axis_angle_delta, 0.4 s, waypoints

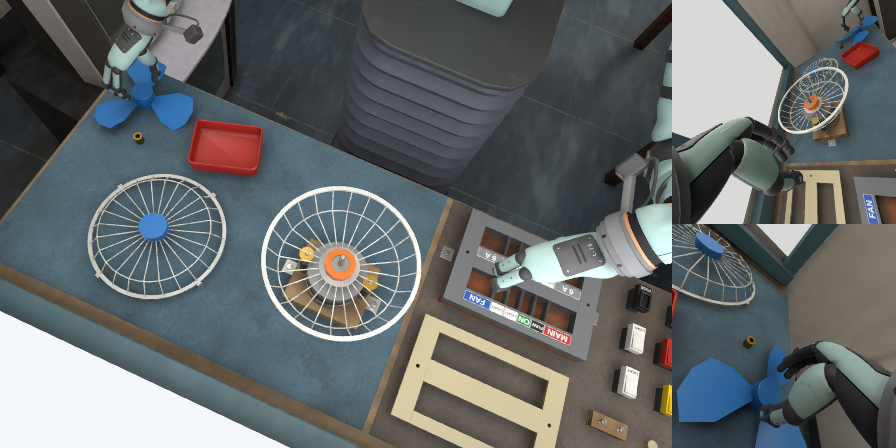R 331 -471 49, 0 0 -100, 87 -49 0, 46, tips 12 10 105, 20 68 105, 5 69 105. L 475 182 244, 0 0 -100, -61 79 0, 21, tips 12 -23 104, 20 -56 106, 5 -56 105. Base. Camera 714 -15 756, -38 -5 -93, -38 92 11

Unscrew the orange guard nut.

right position: 0.1 0.3 2.9; gripper: 4.6; thumb: 0.0 0.0 0.0; index: 0.0 0.0 0.0; middle: 0.0 0.0 0.0
left rotation: -1.00 -0.09 0.03 0.1; gripper: 2.2; thumb: 0.0 0.0 0.0; index: 0.0 0.0 0.0; middle: 0.0 0.0 0.0
base: 0.0 0.0 0.0
